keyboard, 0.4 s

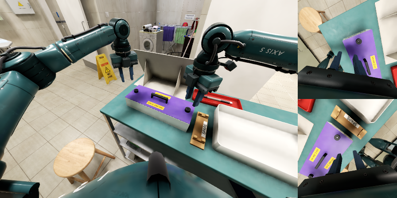R 169 262 287, 0 100 0, 35 -1 -94, 35. L -110 260 447, 0 100 0, 90 0 43, 35. Base. Camera 463, 0 67 74, 100 0 0

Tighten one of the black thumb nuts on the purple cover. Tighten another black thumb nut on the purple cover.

esc
